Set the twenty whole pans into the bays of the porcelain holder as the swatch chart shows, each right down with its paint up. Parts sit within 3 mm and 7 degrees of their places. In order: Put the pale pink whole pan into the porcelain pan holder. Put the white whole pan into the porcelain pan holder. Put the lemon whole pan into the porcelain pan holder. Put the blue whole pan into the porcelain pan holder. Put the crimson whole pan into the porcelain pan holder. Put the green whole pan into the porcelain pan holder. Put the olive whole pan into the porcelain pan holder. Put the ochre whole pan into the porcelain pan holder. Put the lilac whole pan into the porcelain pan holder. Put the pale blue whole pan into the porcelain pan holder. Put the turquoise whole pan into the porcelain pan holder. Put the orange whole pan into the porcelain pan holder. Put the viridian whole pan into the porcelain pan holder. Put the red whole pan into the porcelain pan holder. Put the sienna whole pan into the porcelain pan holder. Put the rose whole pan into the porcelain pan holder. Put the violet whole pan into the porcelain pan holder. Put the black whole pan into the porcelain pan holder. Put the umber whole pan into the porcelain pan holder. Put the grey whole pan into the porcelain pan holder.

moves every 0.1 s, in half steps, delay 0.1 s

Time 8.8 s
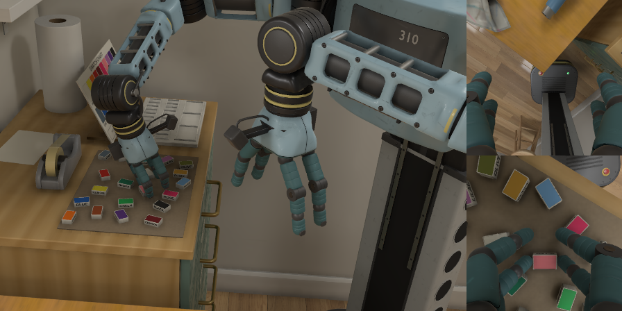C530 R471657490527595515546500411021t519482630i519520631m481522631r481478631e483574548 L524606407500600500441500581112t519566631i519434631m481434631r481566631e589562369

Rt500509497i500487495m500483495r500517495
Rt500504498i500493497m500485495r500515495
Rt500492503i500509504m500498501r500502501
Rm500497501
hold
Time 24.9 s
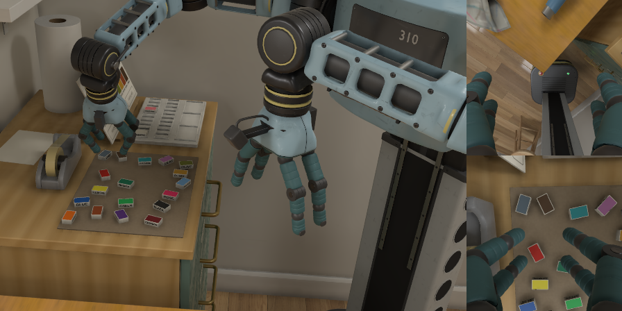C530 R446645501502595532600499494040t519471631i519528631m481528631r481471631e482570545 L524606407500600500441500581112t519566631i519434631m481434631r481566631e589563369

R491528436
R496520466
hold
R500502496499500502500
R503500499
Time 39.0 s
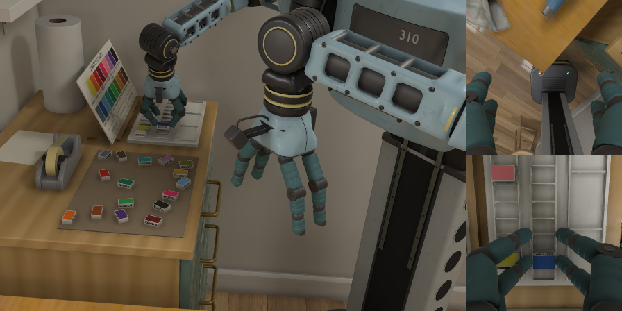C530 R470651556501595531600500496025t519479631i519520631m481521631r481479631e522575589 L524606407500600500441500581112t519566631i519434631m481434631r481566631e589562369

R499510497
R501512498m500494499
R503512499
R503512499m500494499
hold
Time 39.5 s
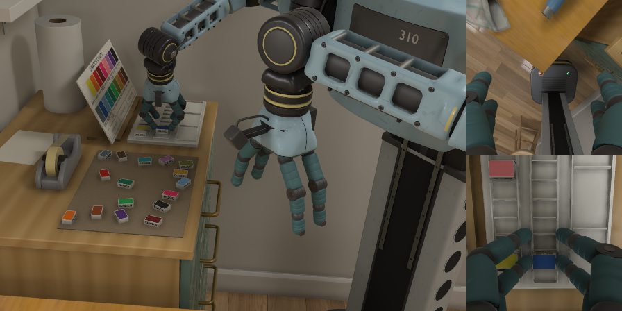C530 R469654556501595531600500496025t519479631i519520631m481521631r481479631e521575589 L524606407500600500441500581112t519566631i519434631m481434631r481566631e589562369

hold
Rr500506498
hold
Rr500507498
hold
Rt500493500i500507500m500501499r500499499
Rm500503499r500497499
Rm500503499r500496499
Rm500504499r500496499
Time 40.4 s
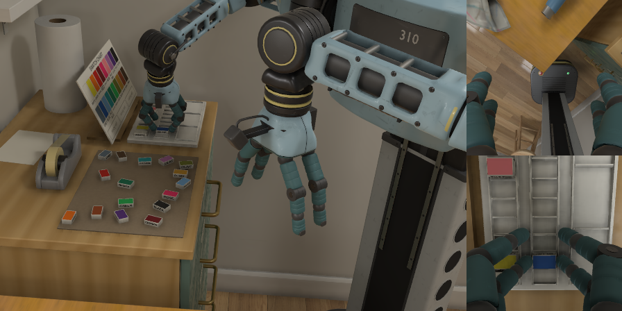C530 R469654556501595531600500496036t519473631i519526631m481523631r481477631e521575589 L524606407500600500441500581112t519566631i519434631m481434631r481566631e589562369

Rm500504500r500496500
Rr500497501
R503494499
R503486499
R504474493
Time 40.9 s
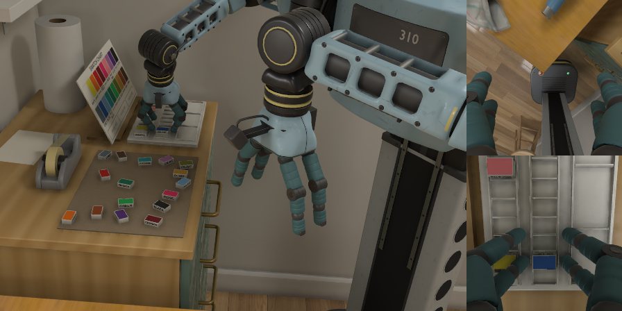C530 R469654556501595531600500496039t519472631i519527631m481527631r481473631e521574589 L524606407500600500441500581112t519566631i519434631m481434631r481566631e589562369

R504464484500502500500
R507460458500504500500t500499500i500501500m500502500r500499500
R507462424500506500500
R506468395500506500500
R509474373500506500500
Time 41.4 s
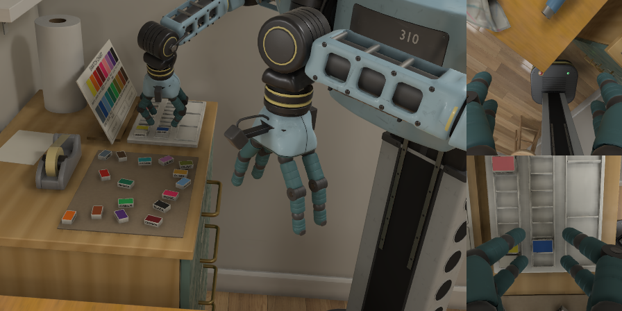C530 R470647548502595531600500494040t519472631i519528631m481528631r481472631e516574586 L524606407500600500441500581112t519566631i519434631m481434631r481566631e589562369

R511478365500508500500
R513482362500510500500
R512486371500512500500
R512490384498514499500
R510494392498514499500e429482412 Le500502500
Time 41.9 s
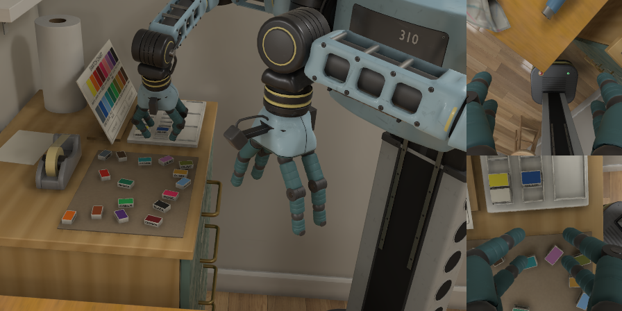C530 R472644521503595531599501488040t519472631i519528631m481529631r481472631e497571571 L524606407500600500441500581112t519566631i519434631m481434631r481566631e589562369

R511500390498514499500
R509504382500514500500
R510508371500512500500
R512510363498510499500
R513512362497508501500
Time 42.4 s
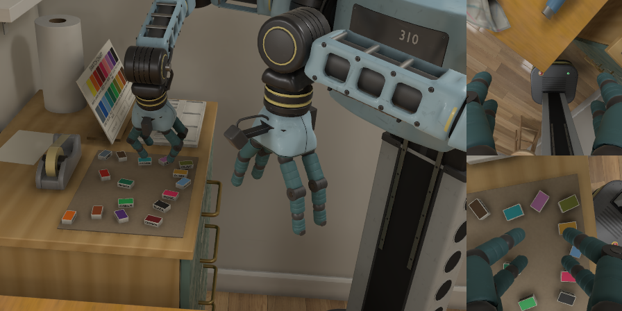C530 R473644497507595531598500478040t519472631i519528631m481529631r481472631e484568549 L524606407500600500441500581112t519566631i519434631m481434631r481566631e589562369

R512514363497508501500
R512516372497508501500
R510518392
R508520418497506501500
R506516446
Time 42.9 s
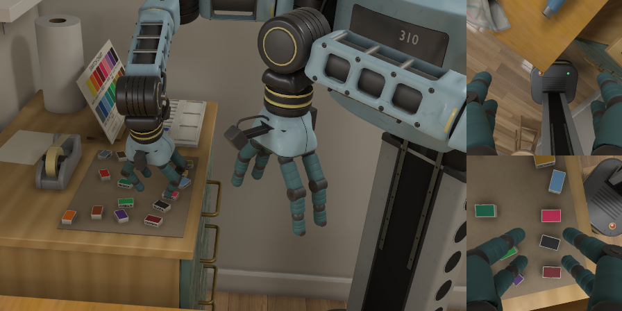C530 R475648471509595531596500473040t519472631i519528631m481529631r481472631e480571526 L524606406500600500441500581112t519566631i519434631m481434631r481566631e589562369

R503510472
hold
hold
hold
hold
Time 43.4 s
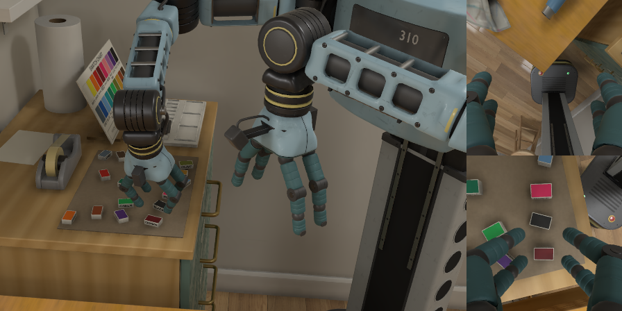C530 R476650466509595530596500472040t519472631i519528631m481529631r481472631e480572522 L524606406500600500441500581112t519566631i519434631m481434631r481566631e590562369

hold
R499500502
hold
hold
R501498503
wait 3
R504510502500502500500
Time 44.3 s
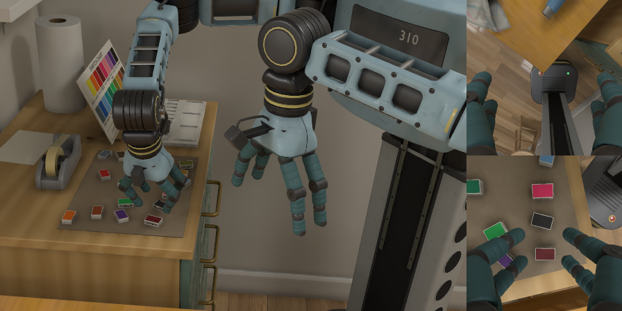C530 R475650467509595530596500472040t519472631i519528631m481529631r481472631e480572522 L524606406500600500441500581112t519566631i519434631m481434631r481566631e590562369

R504520502500504500500e500504487
R504530502
R504534502
R504530502
R504522502
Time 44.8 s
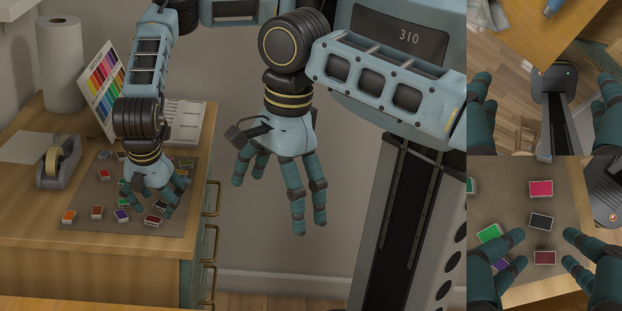C530 R476654467509595530595500470040t519472631i519528631m481529631r481472631e480574521 L524606406500600500441500581112t519566631i519434631m481434631r481566631e590562369

R502512501
hold
hold
Rt500505500i500495500m500495500r500505500
Rm500490500
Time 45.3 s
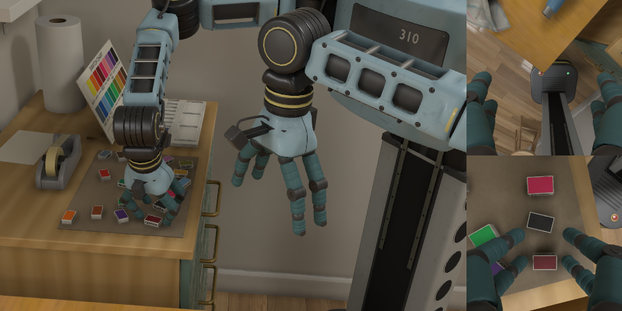C530 R476657467509595530595500470040t519472631i519528631m481529631r481472631e480574521 L524606406500600500441500581112t519566631i519434631m481434631r481566631e590562369

Rt500505500i500495500r500505500
Rt500505500i500495500m500496500r500505500
Rt500505500i500495500m500497500r500505500
Rt500501500i500499500m500499500r500502500
Rt500502499i500495498m500494498r500506498
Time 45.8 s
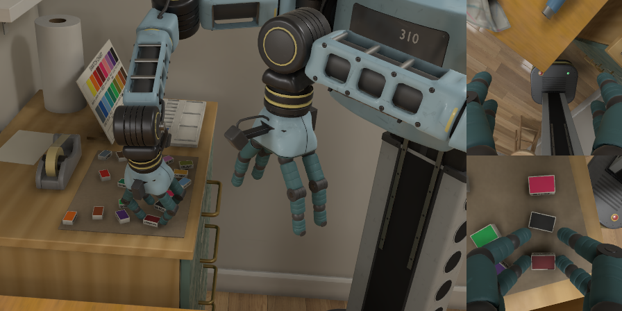C530 R476657467509595529595500470024t519480631i519521631m481521631r481477631e480574521 L524606406500600500441500581112t519566631i519434631m481434631r481566631e590562369

Rt500505497i500490496m500488496r500512496
Rt500509497i500486495m500484494r500516494
Rm500484495r500516495
Rt500504499
Rt500501500i500499500m500485495r500514495
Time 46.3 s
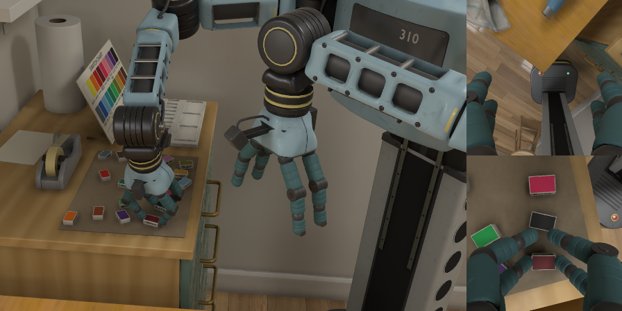C530 R476657467509595530595500470004t519488628i519508626m481520630r481479631e480574521 L524606406500600500441500581112t519566631i519434631m481434631r481566631e590562369

R502496501t500493503i500511505m500499501r500503501
R502480505r500504501
R500464516t500493503i500512504m500500501r500503501
R495456547500498500500t500496501m500499500
R490460583500496500500r500503499
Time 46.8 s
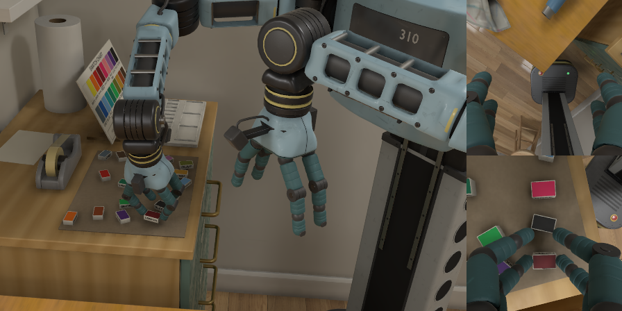C530 R475653469509595529595500470022t519480631i519519631m481522632r481479632e480572524 L524606406500600500441500581112t519566631i519434631m481434631r481566631e590562369

R483468616500494500500m500498499
R480474635500492500500m500497499
R479478645503492499500
R480482648503492499500m500496499r500503499
R479484650503490499500m500496498r500503498
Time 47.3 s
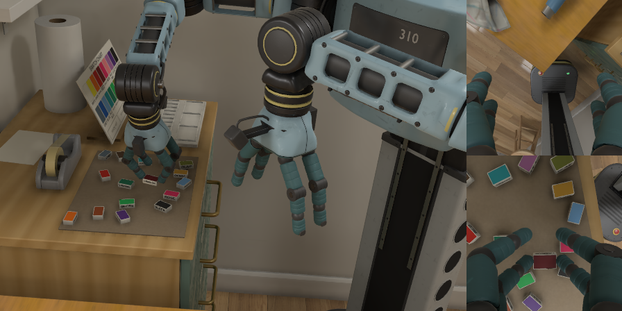C530 R471647495508595529597500475025t519479631i519521631m481522632r481479632e484569550 L524606407500600500441500581112t519566631i519434631m481434631r481566631e590562369

R480486648502490501500
R480488639502486501500m500496498
R483490629502484501500
R481494628503484499500m500496499
R480498635503486499500
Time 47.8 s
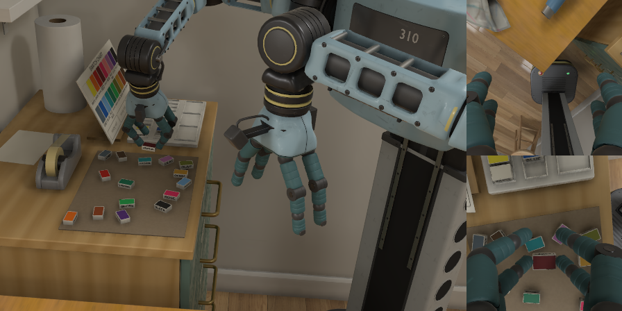C530 R466645523505595530599500484025t519479631i519521631m481522631r481479631e498571572 L524606407500600500441500581112t519566631i519434631m481434631r481566631e590562369

R478500643503488499500m500495499r500504499e584516572
R480502648502488501500e587520567
R479504650502490501500e583522556
R482508649502492501500
R481514642502492501500r500505499
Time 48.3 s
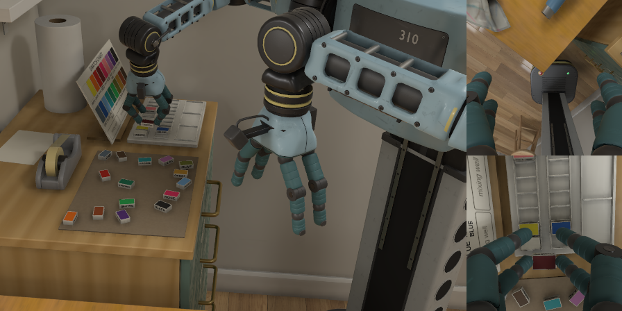C530 R461645553503595530600500492025t519479631i519521631m481521631r481479631e515574586 L524606407500600500441500581112t519566631i519434631m481434631r481566631e589562369

R482518631
R486524603502494501500
R490526574m500495499
R495520543
hold
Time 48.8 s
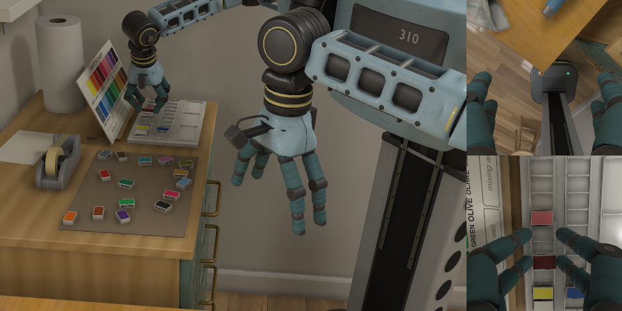C530 R458650573502595530600499495025t519479631i519521631m481521631r481479631e522575589 L524606407500600500441500581112t519566631i519434631m481434631r481566631e590562369

R502502508502498501500m500494500
Rr500506500
Rm500494499
hold
hold
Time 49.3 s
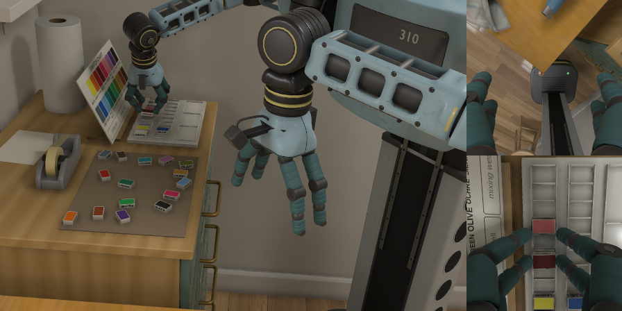C530 R458651574502595531600500496025t519479631i519521631m481521632r481479632e522575590 L524606407500600500441500581112t519566631i519434631m481434631r481566631e589562369

R501498498m500494498r500506498
R502498496
hold
Rm500494498
Rr500506498
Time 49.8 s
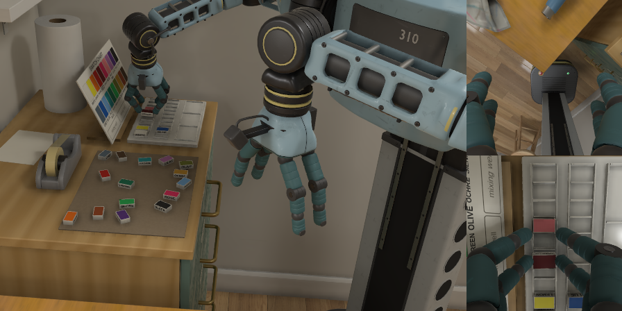C530 R458651573502595531600500496025t519479631i519521631m481521632r481479632e522575589 L524606407500600500441500581112t519566631i519434631m481434631r481566631e589562369

hold
Rm500493497r500506497
hold
R503500499
R503502499499502502500r500507498
R504508500499504502500
R504510502
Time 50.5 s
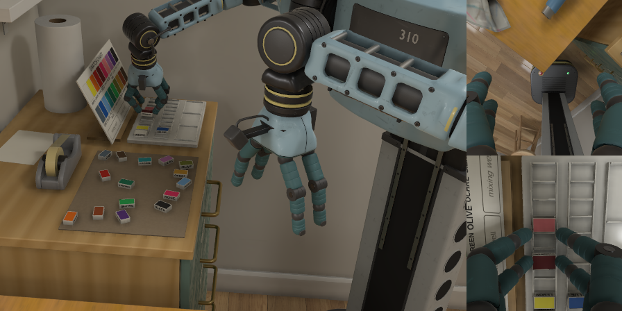C530 R458651573501595531600500496025t519479631i519521631m481521631r481479631e522575589 L524606407500600500441500581112t519566631i519434631m481434631r481566631e589562369

R504512502
R502512501
R503510499
Rr500508499
R503502499
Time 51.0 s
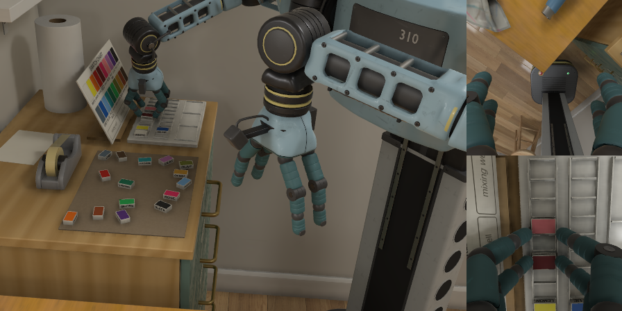C530 R458654573501595531600500494025t519479631i519521631m481521631r481479631e521574589 L524606407500600500441500581112t519566631i519434631m481434631r481566631e589562369

Rm500493499
hold
hold
Rt500492500i500508500m500502499r500499499
Rm500503499r500497499
Rm500504499r500496499
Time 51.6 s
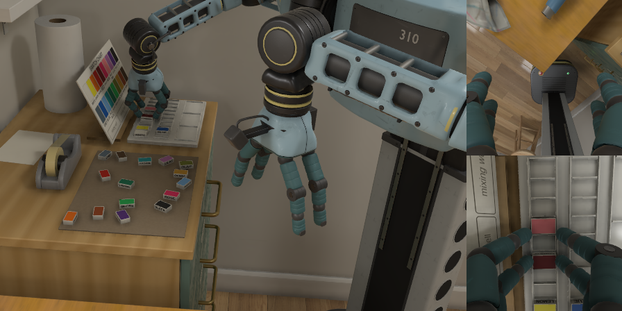C530 R458654573501595531600500495032t519476631i519524631m481522631r481478631e521574589 L524606407500600500441500581112t519566631i519434631m481434631r481566631e589562369

Rm500504500r500496499
Rm500505500r500495500
hold
R503492499
R503484499m500501501
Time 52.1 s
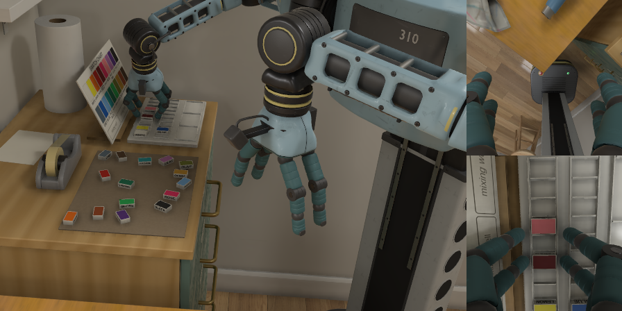C530 R458654573501595531600500495041t519471631i519528631m481528631r481473631e521574589 L524606407500600500441500581112t519566631i519434631m481434631r481566631e589562369

R502474492e502504501
R503464481500498500500e500504500
R504460454500496500500e491506495
R502462420500494500500
R503470388500494500500
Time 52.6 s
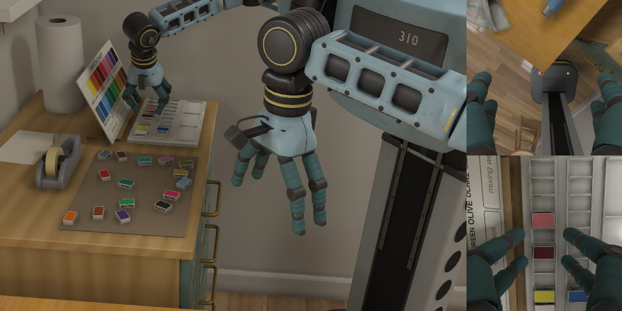C530 R458648569501595531600500496041t519471631i519529631m481528631r481472631e521575589 L524606407500600500441500581112t519566631i519434631m481434631r481566631e589562369

R503476368501492498500
R503482359501492498500
R505484355500490500500
R505488364500490500500
R506490378500488500500
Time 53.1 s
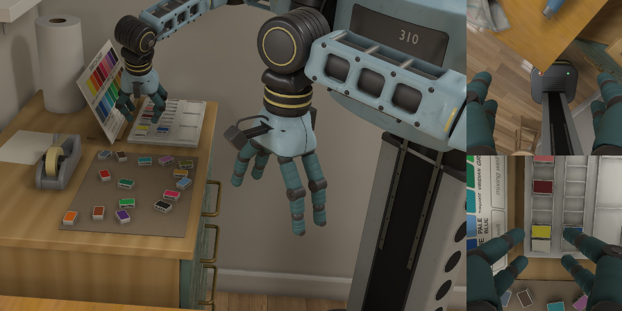C530 R458644542499595532600500502041t519471631i519529631m481528631r481472631e506572580 L524606407500600500441500581112t519566631i519434631m481434631r481566631e589562369

R504494391500486500500
R503500393498486499500
R502504386498488499500e434484419 Le500502500
R503506372498488499500
R502508360499490502500
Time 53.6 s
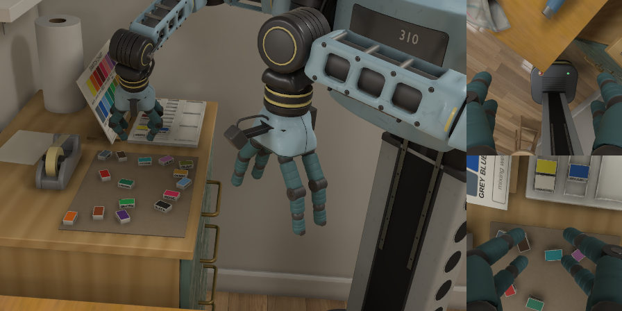C530 R458644518497595532599500511041t519471631i519529631m481528631r481472631e492569565 L524606407500600500441500581112t519566631i519434631m481434631r481566631e589562369

R503510354499490502500
R504512357497492501500
R505514364497492501500
R505516385497494501500
R504518412497494501500
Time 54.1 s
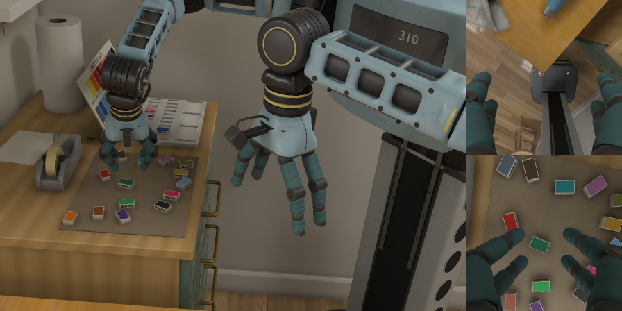C530 R458647490495595531599500517041t519471631i519529631m481528631r481472631e481569540 L524606406500600500441500581112t519566631i519434631m481434631r481566631e589562369

R503516443
R503510470
hold
hold
R502500501500500500500
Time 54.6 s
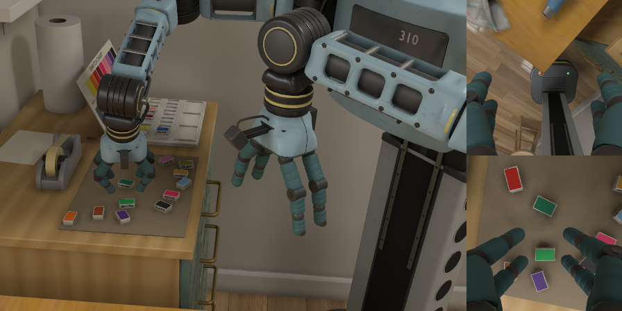C530 R459650480494595531598500519041t519471631i519529631m481528631r481472631e480571533 L524606407500600500441500581112t519566631i519434631m481434631r481566631e589562369

hold
hold
R502508501500498500500
R503518504500496500500e498502490
R503528504
R503532504
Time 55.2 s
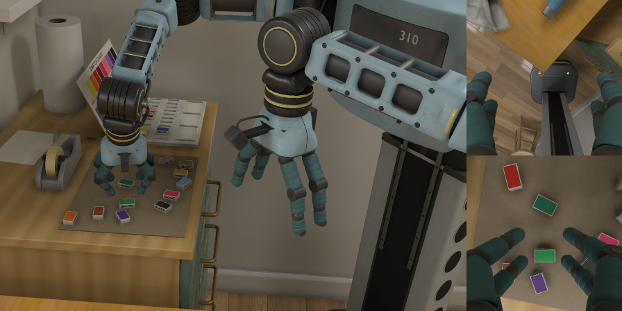C530 R459652480494595531598500520041t519471631i519529631m481528631r481472631e480571532 L524606407500600500441500581112t519566631i519434631m481434631r481566631e590562369

R502530501
R502522501
R502512501
hold
hold
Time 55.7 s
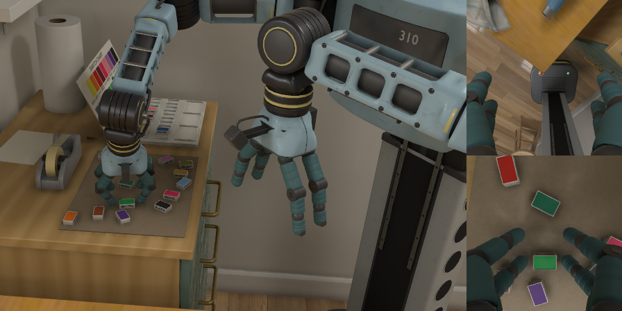C530 R459657480494595531598500521041t519471631i519529631m481528631r481472631e480573531 L524606407500600500441500581112t519566631i519434631m481434631r481566631e589562369

Rt500505500i500495500m500494500r500504501
hold
Rt500506500i500495500m500494500r500504500
Rt500506500i500495500m500494500r500506500
Rt500505500i500495500r500506500
